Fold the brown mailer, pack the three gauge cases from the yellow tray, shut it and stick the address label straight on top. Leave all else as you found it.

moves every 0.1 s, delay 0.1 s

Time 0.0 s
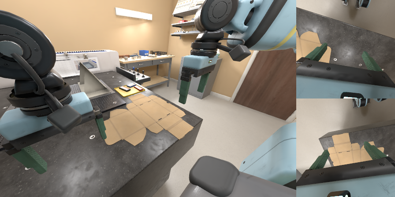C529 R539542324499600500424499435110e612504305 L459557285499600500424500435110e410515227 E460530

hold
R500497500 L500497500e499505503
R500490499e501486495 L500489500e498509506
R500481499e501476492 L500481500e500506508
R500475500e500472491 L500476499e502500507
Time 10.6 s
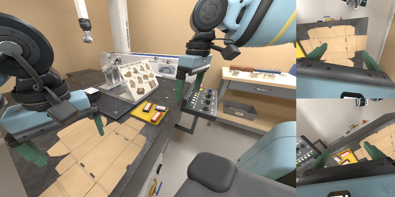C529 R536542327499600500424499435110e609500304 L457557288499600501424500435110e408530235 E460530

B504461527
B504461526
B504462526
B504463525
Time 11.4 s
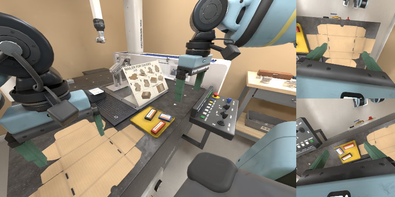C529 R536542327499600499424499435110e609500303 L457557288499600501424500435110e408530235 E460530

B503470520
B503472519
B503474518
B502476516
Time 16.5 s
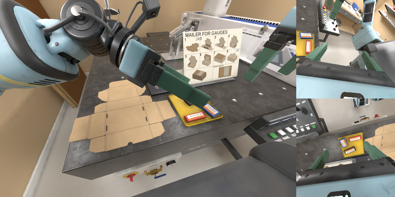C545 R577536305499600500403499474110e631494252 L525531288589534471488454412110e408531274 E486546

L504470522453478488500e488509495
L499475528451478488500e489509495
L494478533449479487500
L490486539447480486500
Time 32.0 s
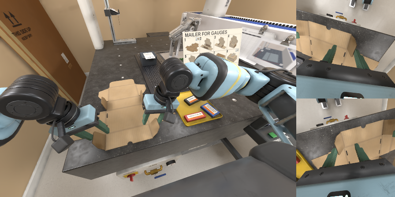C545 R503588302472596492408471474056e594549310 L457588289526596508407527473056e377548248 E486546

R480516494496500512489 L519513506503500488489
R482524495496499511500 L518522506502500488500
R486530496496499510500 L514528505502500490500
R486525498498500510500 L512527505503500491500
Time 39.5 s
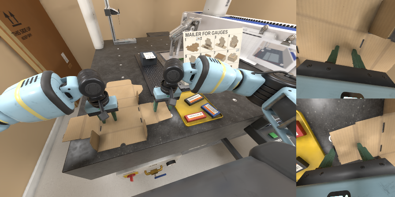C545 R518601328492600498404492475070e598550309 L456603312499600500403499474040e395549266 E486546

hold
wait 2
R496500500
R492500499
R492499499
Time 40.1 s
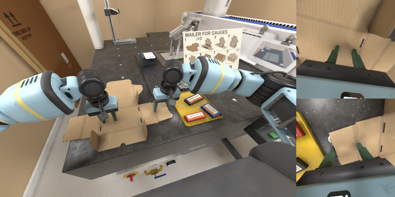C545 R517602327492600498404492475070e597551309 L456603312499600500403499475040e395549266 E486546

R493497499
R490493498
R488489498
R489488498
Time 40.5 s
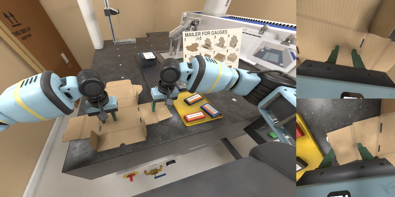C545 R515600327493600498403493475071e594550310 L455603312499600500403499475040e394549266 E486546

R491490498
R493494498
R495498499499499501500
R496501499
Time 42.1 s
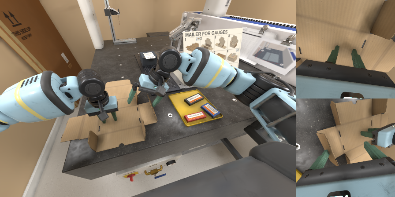C545 R491583321452587487416450478110e591554311 L456603312499600500403499475040e395549266 E486546

R505507501500500500500
R519505505504500483500
R523517507506501473500
R520532506507501470500
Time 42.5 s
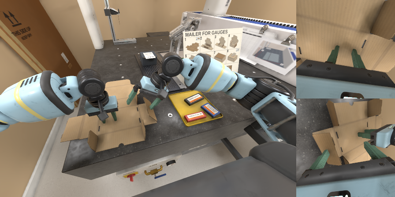C545 R492586321451586487417449478110e593555310 L456603312499600500403499475040e395549266 E486546

R509537503507500472500
R498532501506500476500e461493509
R490519499504500486500
R487505498501500497500
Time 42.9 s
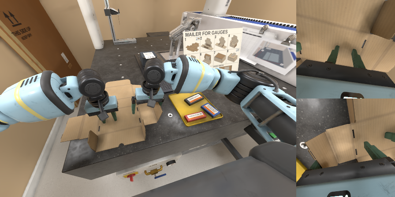C545 R497600322488599496404488475110e580551314 L456603312499600500403499475040e395549266 E486546

R492492498498500508500
R495482498496500516490
R496476499495500519500
R495472499495499519481
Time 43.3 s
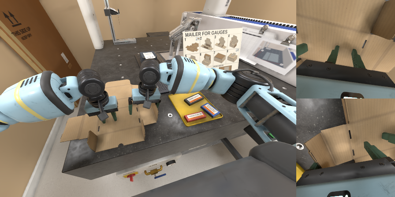C545 R494598322482598495405481475107e580552314 L456603312499600500403499475040e394549266 E486546

R492473498496499516500
R488475497497500512490
R483480496498500508500
R482483496499500506500
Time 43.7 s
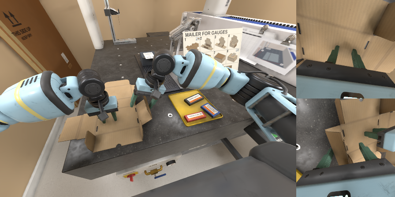C545 R491586321461591489412459477078e587553312 L456603312499600500403499475040e394549266 E486546

R495477499500500502500e497487502
R511468503501500498492e503478501
R519467505502500492500e502473501
R519474505502500488500
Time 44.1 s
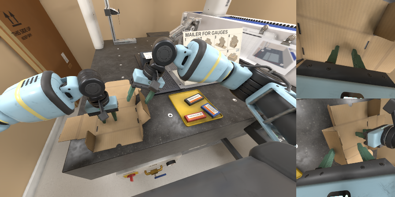C545 R489576320458590489413457477070e586548313 L456603312499600500403499475040e395549266 E486546

R511485503502500491500
R504495501
R501500501500500499500
hold
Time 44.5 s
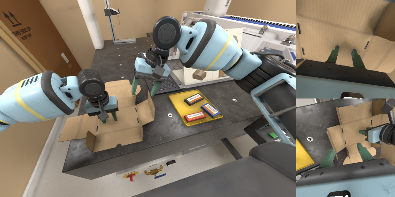C545 R495568322469595492408468476070e585540313 L456603312499600500403499475040e395549266 E486546

R496501500500500499481 L500505500
R480506496502500493500 L500495499
R465513493503500486475 L496485499
R464524492504500483500 L479480496501500499500
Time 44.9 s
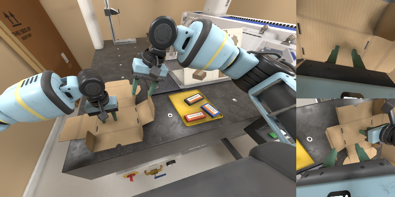C545 R491569321473596493407472476051e579539314 L456602312499600499403498475040e394549266 E486546

R474534494504500484500 L462482491501500497512
R487542496504500488500 L455489489501500497500
R495547499503500492500e484514499 L454496489501500497517e467497466
R499548500501500496500 L453502489500500497500e469500463
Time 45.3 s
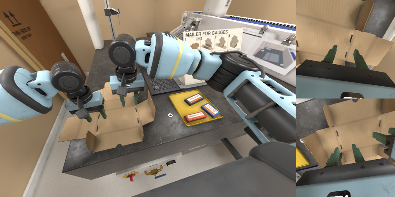C545 R480583318496600498403495475040e560540315 L443595309502600501403502475052e385546257 E486546

R500546500 L452504489500500497503e473501464
R500534500 L454507488
R500519500 L459506490
R500507500 L474503494
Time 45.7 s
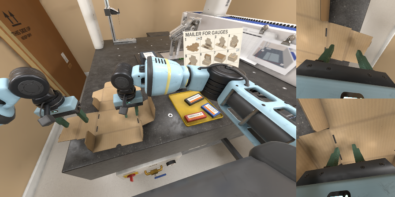C545 R480602318499600499403499475040e558548314 L422596304506600501403506475070e373546242 E486546

R500507500 L489502497
L497501500
L499501501
hold
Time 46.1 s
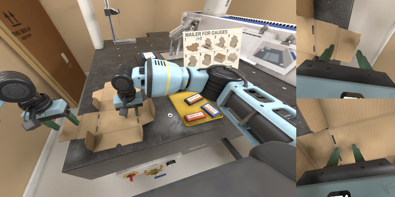C545 R480602318499600500403499475040e558548315 L415597302506600501403506475070e370547237 E486546

hold
hold
L496509501501501498500
L493517502502501496500
L495516502501501497500
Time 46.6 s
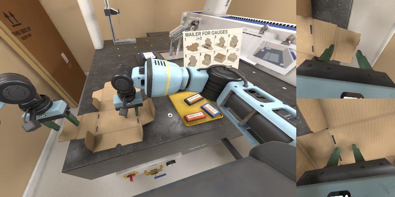C545 R480602318499600500403499475040e558548315 L414600302507600502403508476070e369548236 E486546

L501509502
L507504503
L509501503
L508499503
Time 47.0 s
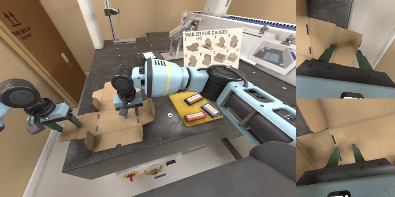C545 R480602318499600500403499475040e558548315 L415603303509600502403509477070e369550236 E486546

L508499502
L508498502
L508497502
L508495503
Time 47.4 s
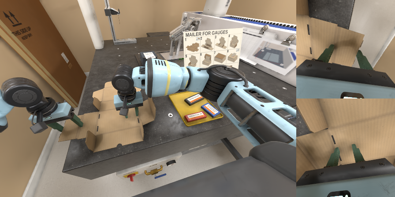C545 R480602318499600500403499475040e558548315 L416603303508600502403508476071e370550237 E486546

L507493502
L506491502
L507490502e500493501
R500507500500500500500 L509489503
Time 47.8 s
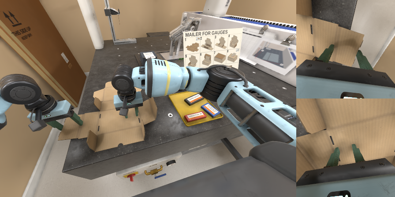C545 R480602318499600500403499475040e558548315 L417600303508600502403508476071e371549238 E486546

L510490503
L508494502
hold
hold
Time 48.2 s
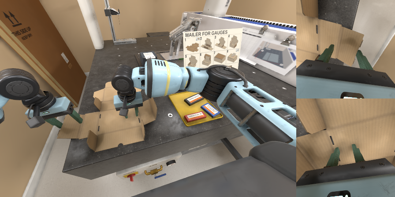C545 R480602318499600500403499475040e558548315 L418596304507600502403508476071e371547239 E486546

hold
L512491503500500497504
L519480505501500496514
L525478506502500492500
L529481507503500487515
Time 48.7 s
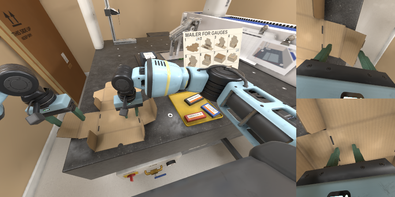C545 R480602318499600500403499475040e558548315 L422592305509600502403509476085e372545241 E486546

L532485508504501482500
L533488509505501479510
L531493508505500478500
L527497507505499477500e496513491
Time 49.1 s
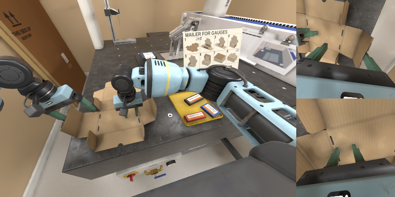C545 R480602318499600500403499475040e558548315 L434585308532595508408532478110e373547242 E486546

L521504506505500478500
L512509504504500483500
L495508500500500500500
L481505496496500517500
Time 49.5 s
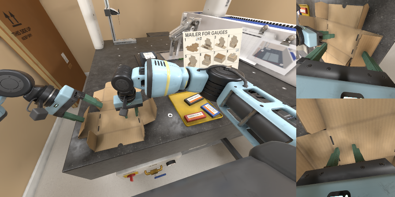C545 R480602318499600500403499475040e558548315 L443586310557581514422559481110e371554238 E486546

L477517495494500527500
L480533496492500530500
L491538499493500529500
L502533502494500524500e521498530
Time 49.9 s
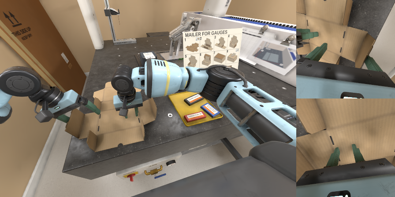C545 R480602318499600500403499475040e558548315 L435593308528596506407528478110e374550243 E486546

L510520503497500514500e518497524
L512505504499499504500
L508491502502499493500
L503481501504500484490
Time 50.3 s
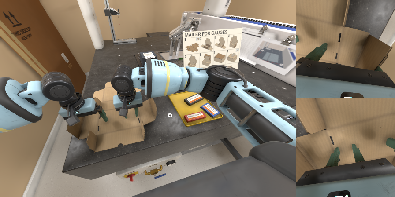C545 R480603318499600500403499475040e558548315 L438602309506600501403506476110e380549253 E486546

L502475501505501480500
L503472501504500481478
L509473502504500484500
L515477504503501488490
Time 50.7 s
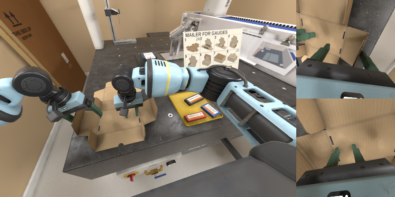C545 R480603318499600500403499475040e558548315 L438592309529595507408530477088e375549245 E486546

L518482505502501492500
L519485505501500494500
L505478502500500498500
L489468498500500502491e499481500
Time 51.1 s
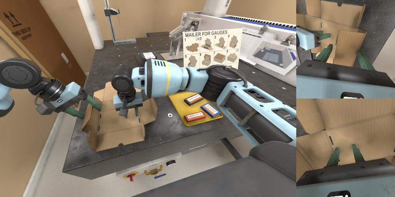C545 R480603318499600500403499475040e558548315 L444583310541591510412542478079e375549246 E486546

L480467496499500508500e500475501
L481475495497500512500e503476504
L489486498497500509500e504485505
Le502497503
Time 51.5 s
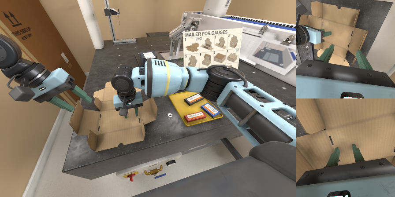C545 R480602318499600500403499475040e558548315 L438570308531595508408532477070e375540246 E486546

hold
hold
hold
hold
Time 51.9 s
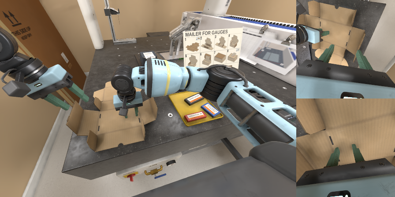C545 R480602318499600500403499475040e558548315 L437569308528596507407529477070e376539247 E486546

hold
hold
L499501501
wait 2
L500501501
R500501500499500500500 L506503493503507502492
R500491500498500501500 L516508479507518506500
R500484501497490500492 L523510469509526509487
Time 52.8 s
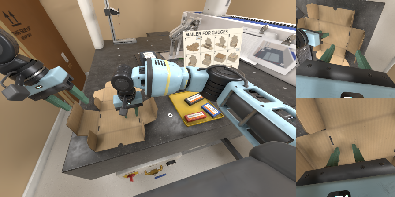C545 R480602318499600499403499475040e558548314 L439570306527596508405528485062e376539246 E486546

R499484503494474498500 L526510465510529510500e500498500
R498489505492463497485 L528511467509529510491e504497506
R497491507491459498500 L531512472508529510500e513496516
R499495508490459499492 L536512479506529511491
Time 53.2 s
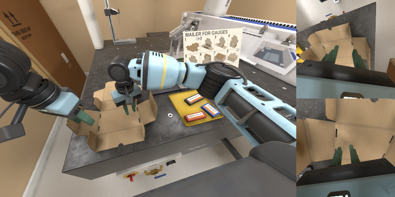C545 R479596320504599490421497438024e555546314 L451574292516598512405512530044e376538247 E486546

R502498509489459500500 L540510486506529511500
R504504508488459501493 L543511491505530511492
R504507507487459502500 L543511492505530511500
R505509505486460503493e488498496 L542511493504529512491
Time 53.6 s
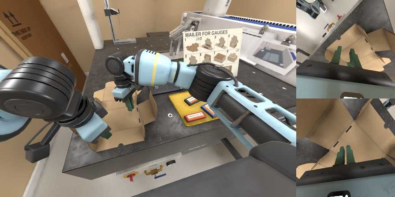C545 R480596323513597479471483406007e548546313 L469579286506599516428493569027e388537261 E486546

R505508505486461505500e487494497 L542510493504529512500
R504505504489469505500e490498497 L542513494503528511492
R502503502495485502500 L539518496502525511500
L535523500501518508491
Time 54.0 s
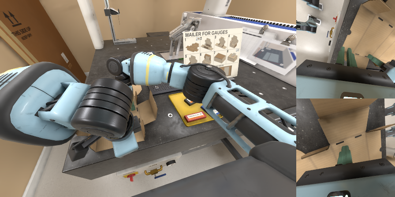C545 R482599325521593470520466408000e542546312 L487585284496598520465479591009e409535275 E486546

R500501500 L530527504500508503500
L521524504
L511513503500500500500
L504504501e504499501
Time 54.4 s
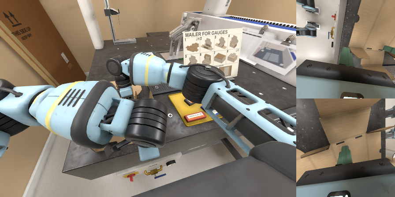C545 R482600325521593470521466408000e542546311 L498595285493597521477478595000e425540280 E486546

L501501500
hold
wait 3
R501500500 L500499499
hold
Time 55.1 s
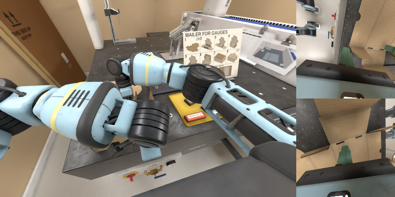C545 R482599325521593470521466408000e542546311 L499595285493597521477478595000e426539281 E486546

hold
hold
R500508500500499500500 L500502503
R500516501 L500504506500499500500
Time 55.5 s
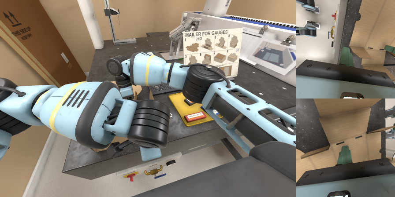C545 R482600325521593470521466408000e542546311 L499595285493597521477478595000e426539281 E486546

R500513501
R500507501500500500500
hold
hold
hold
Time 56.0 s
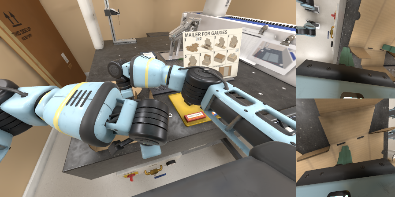C545 R482602325521593470522465409000e541548311 L498596286493597521476478595000e426540281 E486546

hold
L500500502
hold
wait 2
L498499507
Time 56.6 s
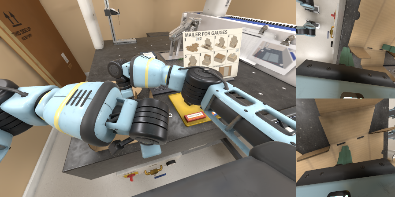C545 R482602325521593470522465409000e541548312 L499596287493597521476478595000e426540281 E486546

L497496514
L496489517
L495484519
L494484523
